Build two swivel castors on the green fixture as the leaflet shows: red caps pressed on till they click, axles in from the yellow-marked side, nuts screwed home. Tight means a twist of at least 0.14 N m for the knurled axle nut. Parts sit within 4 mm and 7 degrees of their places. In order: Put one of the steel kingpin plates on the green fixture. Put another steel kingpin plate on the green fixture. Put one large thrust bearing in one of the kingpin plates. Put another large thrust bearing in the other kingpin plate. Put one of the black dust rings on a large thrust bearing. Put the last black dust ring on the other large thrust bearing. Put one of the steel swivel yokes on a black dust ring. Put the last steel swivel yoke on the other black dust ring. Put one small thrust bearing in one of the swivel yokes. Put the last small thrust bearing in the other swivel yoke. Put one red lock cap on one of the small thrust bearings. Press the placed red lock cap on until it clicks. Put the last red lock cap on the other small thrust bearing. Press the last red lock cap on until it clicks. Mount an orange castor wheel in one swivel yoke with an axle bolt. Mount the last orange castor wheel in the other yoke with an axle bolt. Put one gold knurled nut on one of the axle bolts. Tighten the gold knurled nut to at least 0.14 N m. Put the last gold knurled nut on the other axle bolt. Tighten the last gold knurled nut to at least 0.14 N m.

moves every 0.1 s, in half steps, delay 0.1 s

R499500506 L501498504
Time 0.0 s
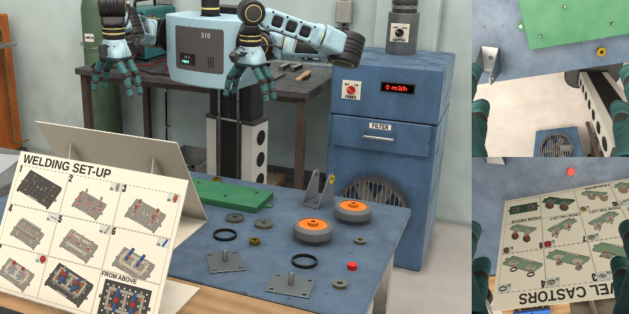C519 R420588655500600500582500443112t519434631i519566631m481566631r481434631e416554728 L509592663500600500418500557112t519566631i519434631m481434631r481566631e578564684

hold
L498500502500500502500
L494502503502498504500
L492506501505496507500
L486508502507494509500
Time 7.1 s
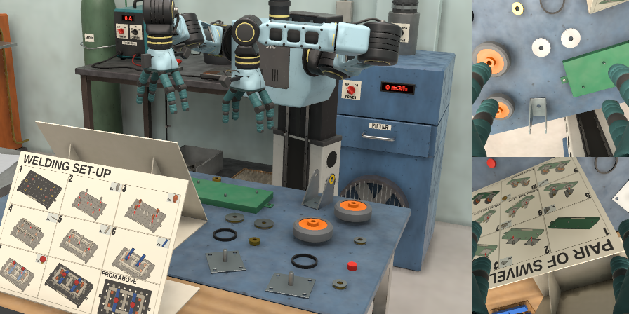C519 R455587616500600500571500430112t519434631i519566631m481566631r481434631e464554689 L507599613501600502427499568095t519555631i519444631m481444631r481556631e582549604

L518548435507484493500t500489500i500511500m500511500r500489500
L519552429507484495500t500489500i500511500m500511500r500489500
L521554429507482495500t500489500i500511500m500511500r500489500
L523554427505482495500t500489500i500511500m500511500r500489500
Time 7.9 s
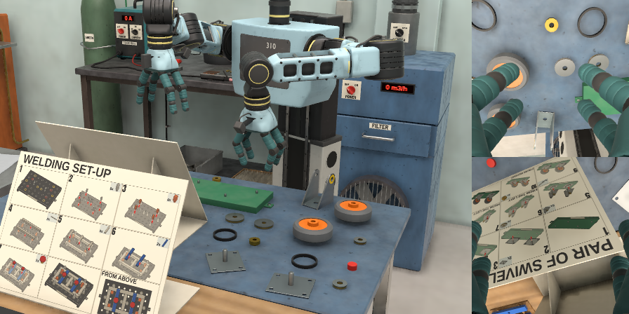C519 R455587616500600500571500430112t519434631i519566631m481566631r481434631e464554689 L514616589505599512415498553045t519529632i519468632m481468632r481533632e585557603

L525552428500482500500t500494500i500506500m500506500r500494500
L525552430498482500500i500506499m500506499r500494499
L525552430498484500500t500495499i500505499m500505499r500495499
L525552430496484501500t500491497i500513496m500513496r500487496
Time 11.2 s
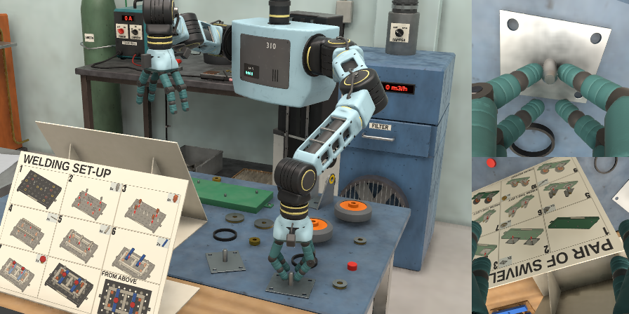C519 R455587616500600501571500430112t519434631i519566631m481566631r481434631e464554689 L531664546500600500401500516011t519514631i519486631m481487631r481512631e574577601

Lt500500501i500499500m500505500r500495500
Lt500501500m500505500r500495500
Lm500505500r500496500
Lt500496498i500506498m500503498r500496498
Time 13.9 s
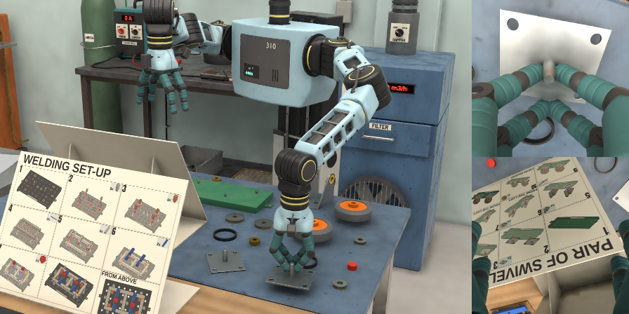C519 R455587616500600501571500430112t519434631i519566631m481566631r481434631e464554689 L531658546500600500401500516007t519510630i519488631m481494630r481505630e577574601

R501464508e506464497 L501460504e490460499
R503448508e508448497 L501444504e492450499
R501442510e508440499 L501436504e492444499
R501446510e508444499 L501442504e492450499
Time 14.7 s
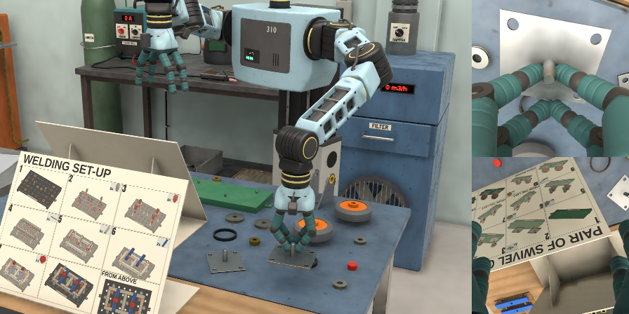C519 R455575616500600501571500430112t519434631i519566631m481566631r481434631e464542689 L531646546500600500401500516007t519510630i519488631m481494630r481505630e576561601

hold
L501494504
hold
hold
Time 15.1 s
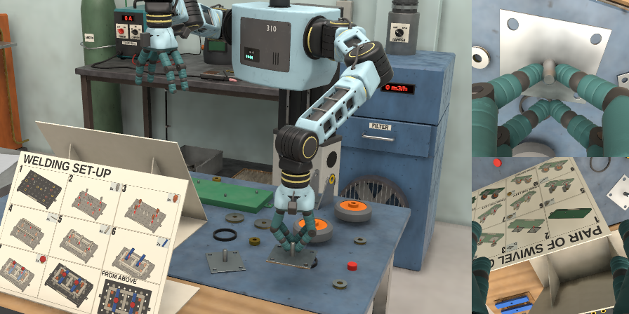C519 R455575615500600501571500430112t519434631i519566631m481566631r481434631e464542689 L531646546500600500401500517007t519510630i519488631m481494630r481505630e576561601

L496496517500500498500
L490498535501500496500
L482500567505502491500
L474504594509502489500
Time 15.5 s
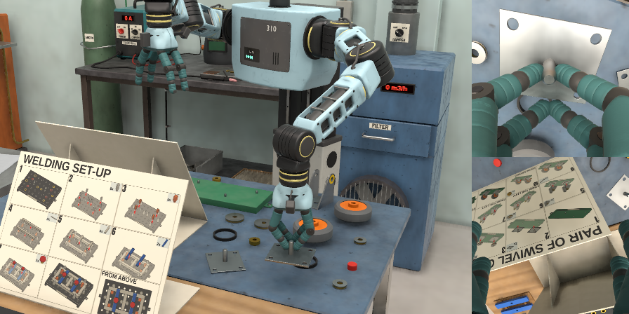C519 R455575615500600501571500430112t519434631i519566631m481566631r481434631e464542689 L530646549501600501401501517007t519510630i519488631m481494630r481505630e577560601

L465504623510504487500
L460506644510504485500
L460508658506506485500
L458506665504506485500
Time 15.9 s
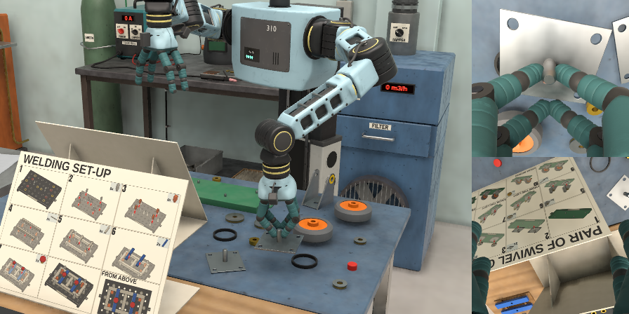C519 R455575616500600501571500430112t519434631i519566631m481566631r481434631e464542689 L524648568509599505402508519007t519510630i519488631m481494630r481505630e578559601

L461506666503504490500e475490497
L463504666501504492500
L465504666499504494500
L465504668498504496500
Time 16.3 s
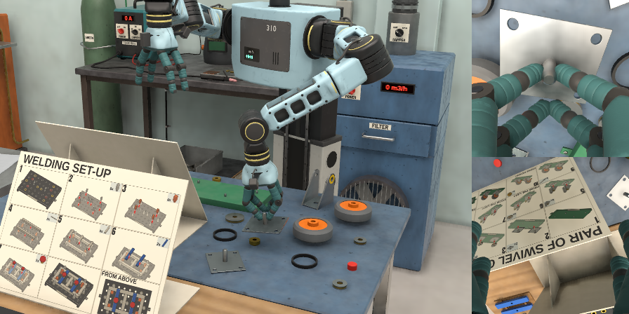C519 R455575616500600501571500430112t519434631i519566631m481566631r481434631e464542689 L517649595515599505403514522007t519510630i519488631m481494630r481505630e576557601

L467502669496504501500
L469500669495506505500
L471498669495506509500e426506507
L473498669495506511500
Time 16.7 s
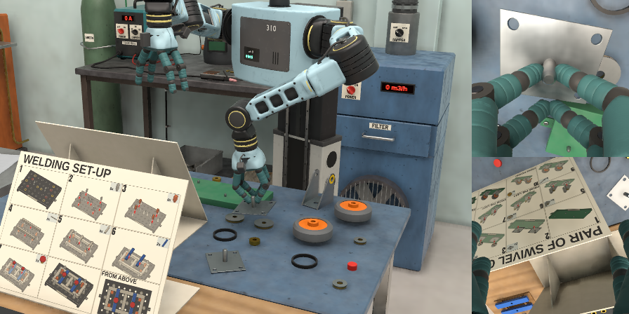C519 R455575616500600501571500430112t519434631i519566631m481566631r481434631e464542689 L511650622515599501404514524007t519510630i519488631m481494630r481505630e567557601

L477500666496504515500
L478502660498504516500
L482504641500504516500
L485510619502504516500
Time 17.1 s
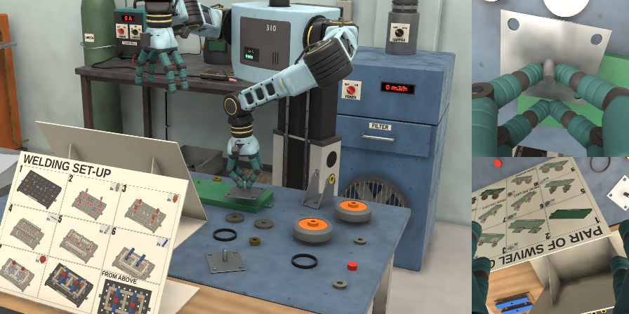C519 R455575616500600501571500430112t519434631i519566631m481566631r481434631e464541689 L507650649508600498404508526007t519510630i519488631m481494630r481505630e553560603

L488514584503502512500
L495516553503500508500
L497512527
hold
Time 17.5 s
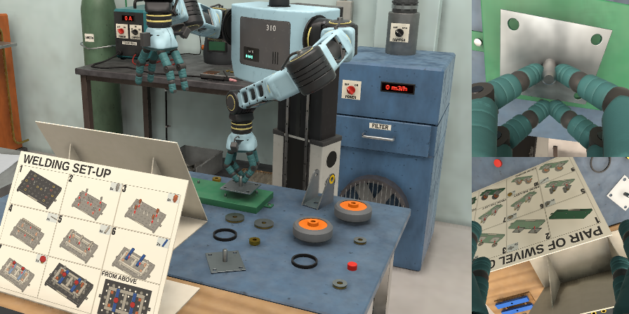C519 R455575616500600501571500430112t519434631i519566631m481566631r481434631e464541689 L505653662502600499404502528007t519510630i519488631m481494630r481505630e544565607

hold
hold
hold
hold
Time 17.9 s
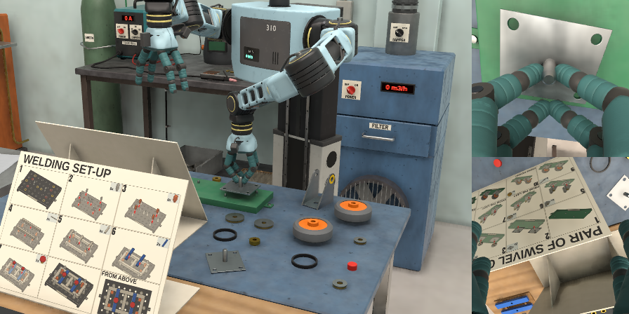C519 R455575616500600501571500430112t519434631i519566631m481566631r481434631e464541689 L505654663501600500404501527007t519510630i519488631m481494630r481505630e544566607

hold
L500500502
hold
hold
L500498502
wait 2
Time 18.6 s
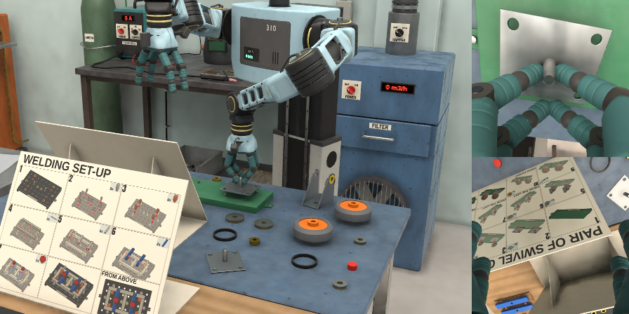C519 R455575616500600501571500430112t519434631i519566631m481566631r481434631e464541689 L505654663501600500404501527007t519510630i519488631m481494630r481505630e544566607

L500502500
L502506500
L502512500498498500500
L504514499e496504502
L502516500e498504500
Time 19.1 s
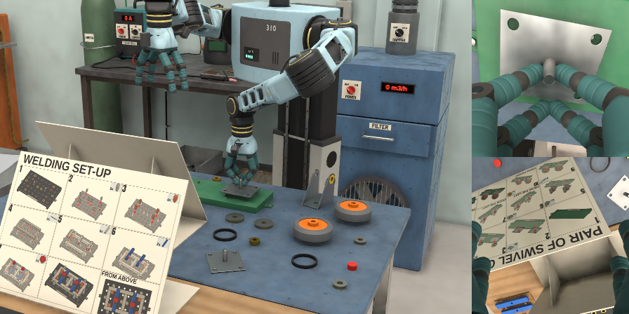C519 R455575616500600501571500430112t519434631i519566631m481566631r481434631e464541689 L505655662501600500404501527007t519510630i519488631m481494630r481505630e544567607

L500516502e496506502
L500512502500500500500e496504502
L501510504
hold
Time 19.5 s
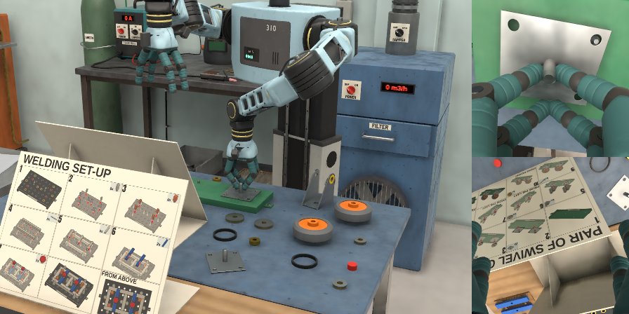C519 R455575616500600501571500430112t519434631i519566631m481566631r481434631e464541689 L505658662501600499404501527007t519510630i519488631m481494630r481505630e543568607

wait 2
L500500502t500495498i500509497m500507497r500493497
Lt500499500i500499500m500501500r500501500
Lt500502500i500498500m500498500r500502500
Lt500504500i500496500m500496500r500504500
Lt500510500i500491500m500488500r500512500
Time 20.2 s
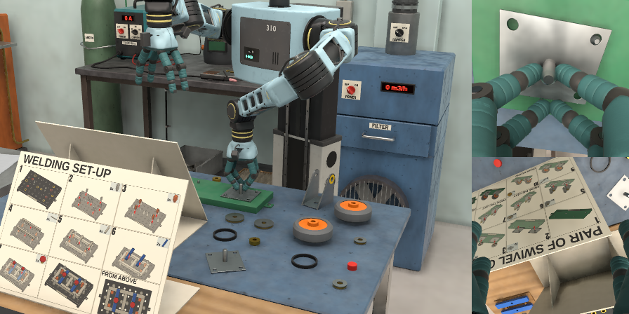C519 R455575616500600500571500430112t519434631i519566631m481566631r481434631e464541689 L505659662501600499404501526009t519511631i519486631m481493630r481507630e543568608

Lt500511500i500490499m500488500r500512500
Lt500507501i500495500m500490501r500511501
Lt500502500i500499500
hold
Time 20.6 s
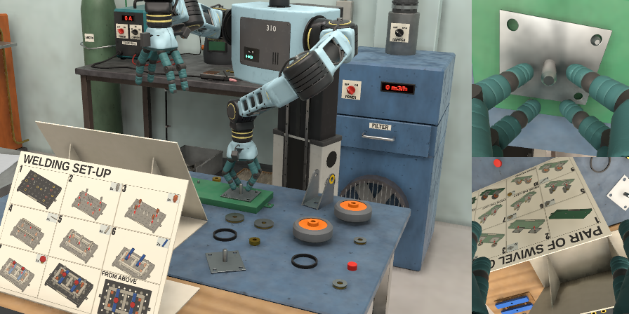C519 R455575616500600501571500430112t519434631i519566631m481566631r481434631e464542689 L505659662501600499404501526028t519521631i519477631m481482631r481518631e543568608

Lt500499500m500498500
Li500501500r500501500
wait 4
L500498502
L500494502
L500486500
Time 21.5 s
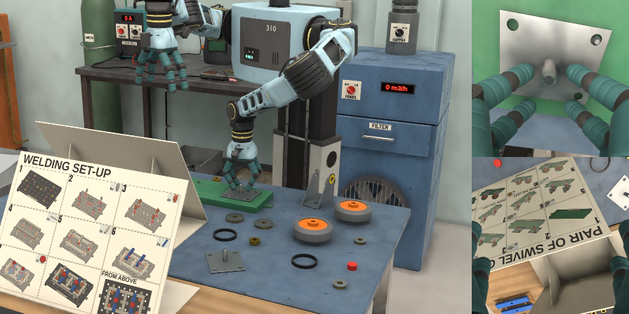C519 R455575616500600500571500430112t519434631i519566631m481566631r481434631e464541689 L505659662501600499404501526026t519521631i519479631m481479631r481521631e543568608

L497474492500504500500
L493460477500508498500
L486448449499516496500
L480444422501524494500
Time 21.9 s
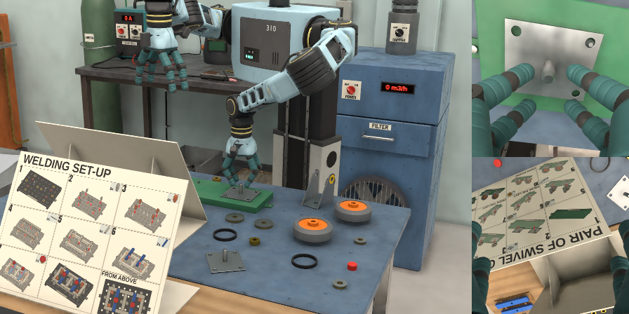C519 R455575616500600500571500430112t519434631i519566631m481566631r481434631e464542689 L504654660501600499404502529026t519521631i519479631m481479631r481521631e544565607

L475450394503532494500
L474462372503536492500
L478478356503540492500
L481488349503542494500
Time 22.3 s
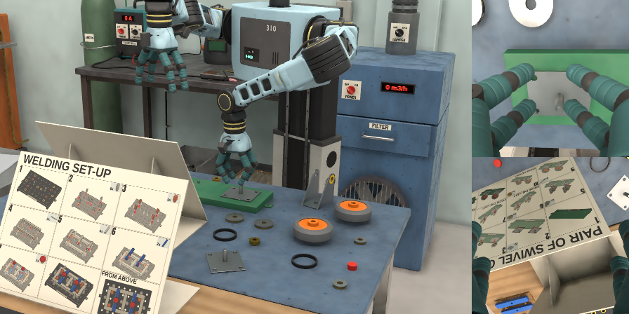C519 R455575616500600500571500430112t519434631i519566631m481566631r481434631e464542689 L500647642505600500411505546026t519521631i519479631m481479631r481521631e552557603

L484498345505544495500
L486502344504546498500
L488506344504546499500
L490508344502546502500
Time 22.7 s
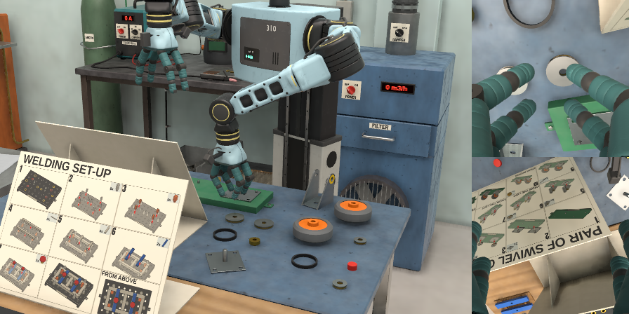C519 R455575616500600500571500430112t519434631i519566631m481566631r481434631e464542689 L498646615509600502426505567026t519521631i519479631m481479631r481521631e559556601

L492510344501546504500
L492514344499546508500e488520502
L493514352497546510500e484520504
L495514364496542513500
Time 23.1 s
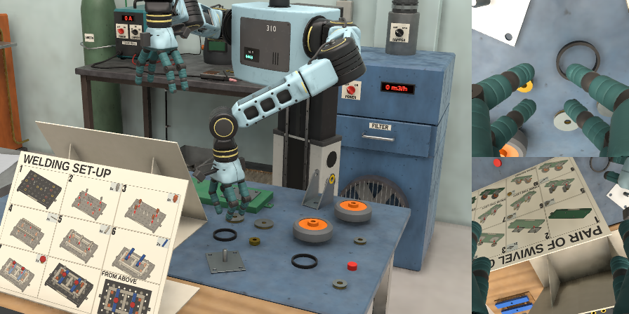C519 R455575616500600500571500430112t519434631i519566631m481566631r481434631e464542689 L497648589507600503445501584026t519521631i519479631m481479631r481521631e561559601

L498512385495536511500
L499510413495526511500
L499506444495518507500
L500502472
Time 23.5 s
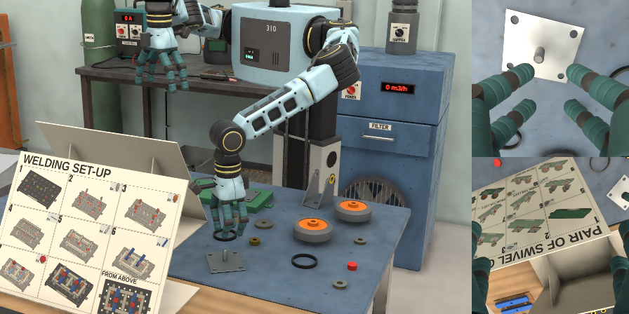C519 R455575616500600500571500430112t519434631i519566631m481566631r481434631e464542689 L496650570501600501462499593026t519521631i519479631m481479631r481521631e558562602

hold
hold
hold
hold
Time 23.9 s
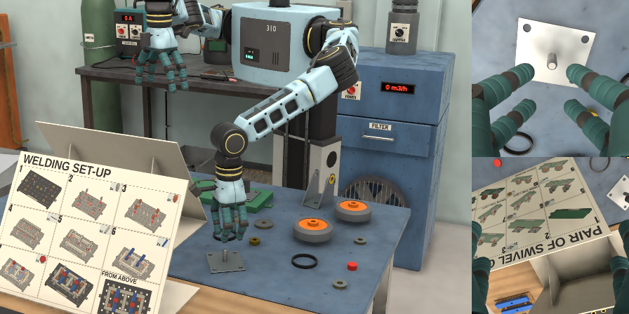C519 R455575616500600501571500430112t519434631i519566631m481566631r481434631e464542689 L496651567500600499465500594026t519521631i519479631m481479631r481521631e557564602

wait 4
L503508508
L507522509
L511538511
L513548510502500502500
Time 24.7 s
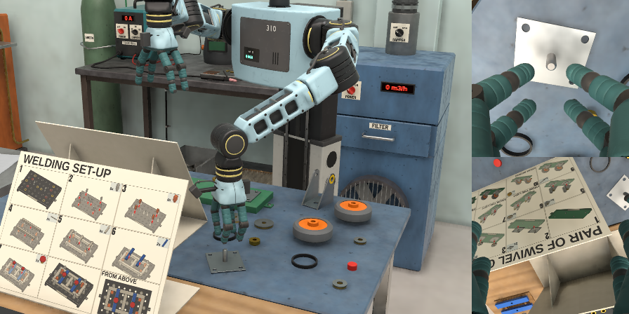C519 R455575616500600501571500430112t519434631i519566631m481566631r481434631e464542689 L496652568500600499465501594026t519521631i519479631m481479631r481521631e557564602

L511548509
L507542507t500495500i500505500m500505500r500495500
L503532506
L501522504t500495500r500495500
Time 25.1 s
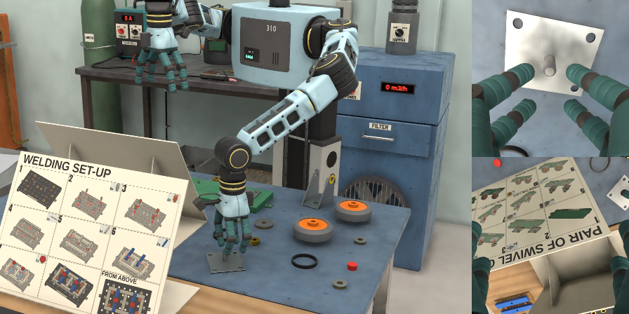C519 R455575616500600501571500430112t519434631i519566631m481566631r481434631e464542689 L498660569499600501465499594024t519520631i519480631m481479631r481520631e557568603

Lt500495500i500505500m500505500r500495500
L502504504t500495500i500505500m500505500r500495500
Lt500495500m500505500r500495500
Lt500495500i500505500m500505500r500495500
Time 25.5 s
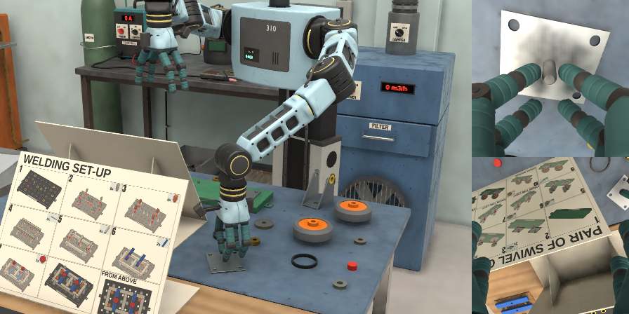C519 R455575616500600501571500430112t519434631i519566631m481566631r481434631e464542689 L498663569499600500465499594012t519513631i519485631m481485631r481514631e556570604

Lt500499500i500499500m500505500r500495500
Lt500501500m500505500r500495500
Li500500499m500505500r500495500
L500498502m500505500r500495500
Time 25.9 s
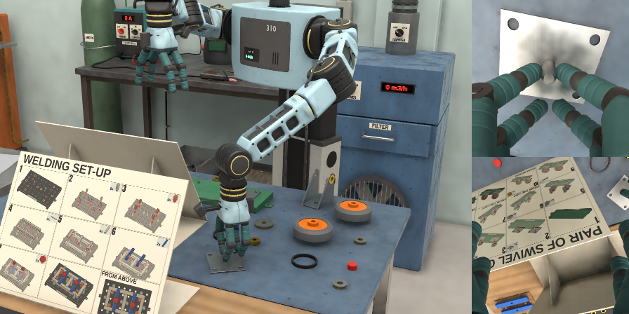C519 R455575616500600501571500430112t519434631i519566631m481566631r481434631e464542689 L498663569499600500465499594010t519512632i519485632m481491631r481509631e556570604

Lt500496498i500506498m500503498r500496498
Lt500491497i500512496m500509495r500491495
Lt500488495i500517493m500514492r500485491
Lm500514492
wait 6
L501490504
L501486506
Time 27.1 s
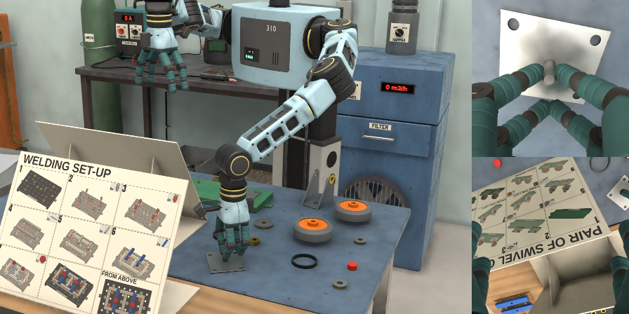C519 R455575616500600501571500430112t519434631i519566631m481566631r481434631e464542689 L498663569499600500465499594007t519510631i519488631m481494630r481505630e556570604

L502476516500500498500
L504468532501496496500
L508460560503494494500
L509456588505490493500
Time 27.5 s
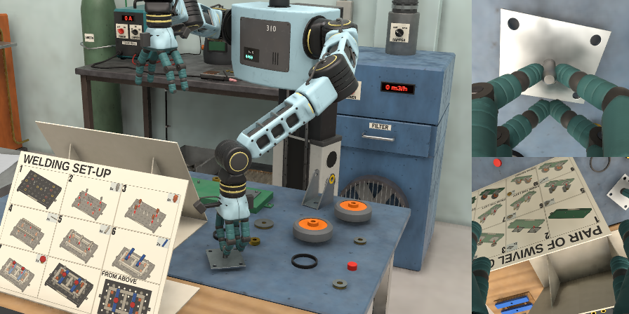C519 R455575615500600501571500430112t519434631i519566631m481566631r481434631e464542689 L498661571500600501464500593007t519510631i519488631m481494630r481505630e557568603

L511456618507486491500
L512460640507482489500e519464494
L511464654506478487500e508468497
L510466658504476485500e494472499
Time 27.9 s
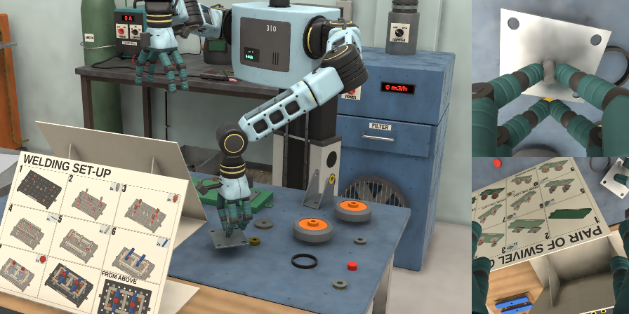C519 R455575616500600501571500430112t519434631i519566631m481566631r481434631e464542689 L500654587504600503458499591007t519510631i519488631m481494630r481505630e563562601

L502468659502474488500e478478501
L492470660501472490500
L480476658499470492500
L467480657497466492500
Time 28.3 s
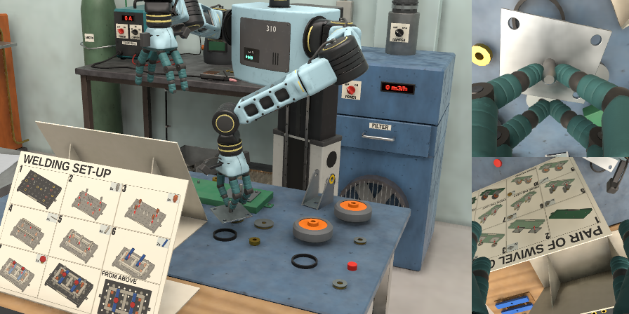C519 R454575616500600501571500430112t519434631i519566631m481566631r481434631e465542689 L500649613510599505445501584007t519510631i519488631m481494630r481505630e561557601

L453488653495462495500
L438492649494460497500
L428498644490458501500
L421500641491458505500
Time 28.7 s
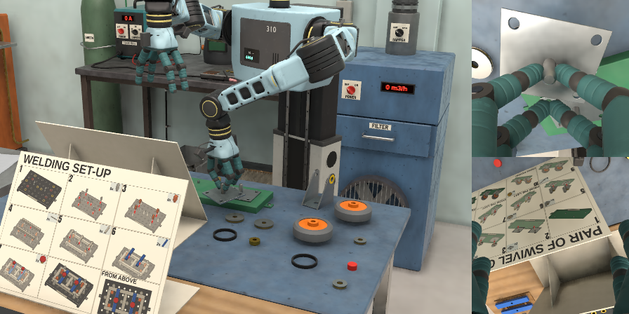C519 R455575616500600501571500430112t519434631i519566631m481566631r481434631e465541689 L493647638513599505429506570007t519510631i519488631m481494630r481505630e547558605

L415502640491456509500e388518573
L412502636491456511500e393518582
L410504632492456513500
L413508624494458515500
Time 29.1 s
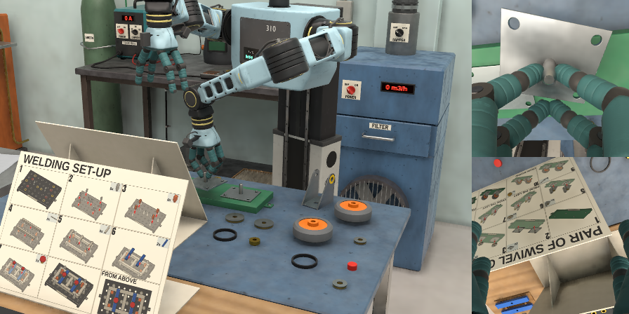C519 R455575616500600501571500430112t519434631i519566631m481566631r481434631e464541689 L481648658510599502416507553007t519510631i519488631m481494630r481505630e527561616

L423512607496462517500
L438516584498470514500
L459518556499480510500
L476518531501488508500
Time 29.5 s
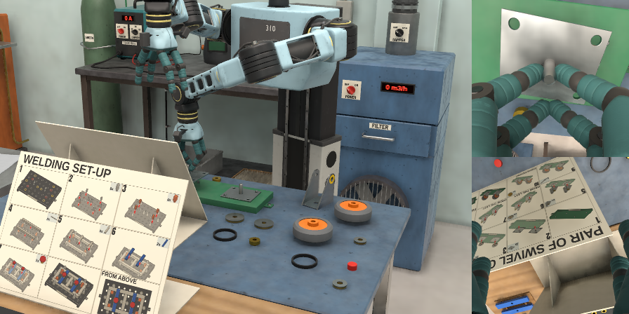C519 R454575616500600501571500430112t519434631i519566631m481566631r481434631e465541689 L465650679502600500405502530007t519510631i519488631m481494630r481505630e515565630

hold
L497506504
hold
hold
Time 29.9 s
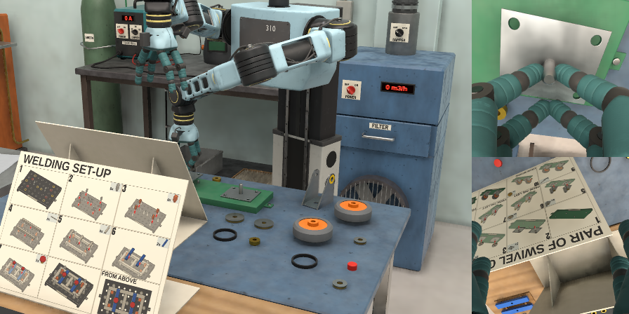C519 R454575616500600500571500430112t519434631i519566631m481566631r481434631e465541689 L462653683499600500403499525007t519510631i519488631m481494630r481505630e513567634

hold
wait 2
L502498498
L502500498
Lt500490496i500517492
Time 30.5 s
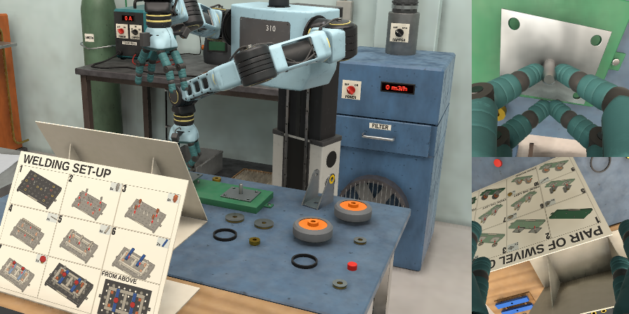C519 R454575616500600500571500430112t519434631i519566631m481566631r481434631e464542689 L462653683499600500403499525007t519510631i519488631m481494630r481505630e513567634

hold
hold
L502502500
L502506500498500498500
L502514498
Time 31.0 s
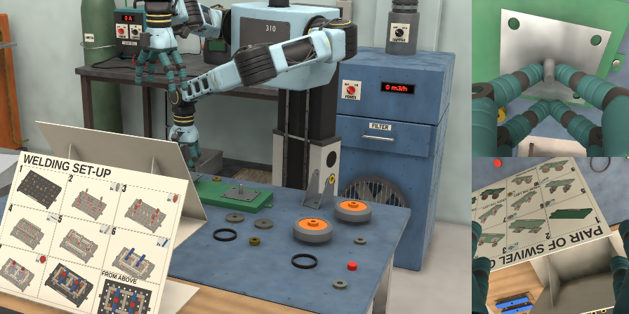C519 R454575616500600500571500430112t519434631i519566631m481566631r481434631e464541689 L462653682499600500403499525007t519510631i519488631m481494630r481505630e513568634

L502518498500498498500
L502520500500498498500
L502518502
L502514502
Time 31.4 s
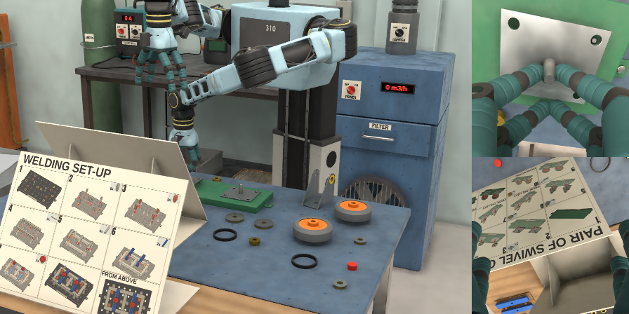C519 R454575616500600500571500430112t519434631i519566631m481566631r481434631e464541689 L462656682500600500403500525007t519510631i519488631m481494630r481505630e513569635

L502510502
hold
hold
hold
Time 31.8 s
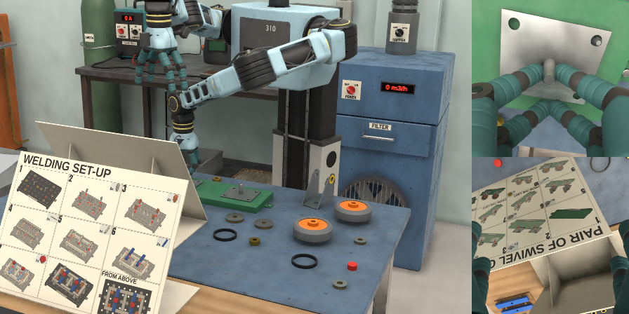C519 R454575616500600500571500430112t519434631i519566631m481566631r481434631e464541689 L462659682501600500403501524006t519510631i519488631m481494630r481505630e513571636

L502502500t500495498i500508497m500507497r500493497
Lt500499500i500499500m500501500r500501500
Lt500502500i500498500m500498500r500502500
L502500502t500504500i500496500m500496500r500504500
Lt500510500i500490500m500488500r500512500
Lt500511499i500490500m500488500r500513500
Lt500507500i500495500
